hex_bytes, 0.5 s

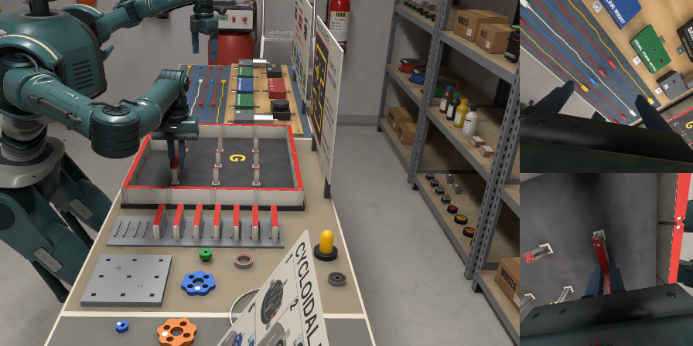R -195 556 1161, 0 100 0, -100 0 -2, 11. L -177 410 1724, 0 100 0, 59 0 -81, 110. Base. Camera 1448, 1 45 90, 100 -3 0

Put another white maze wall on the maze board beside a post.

8017FD806800800800BC7800800800800800800000800800800
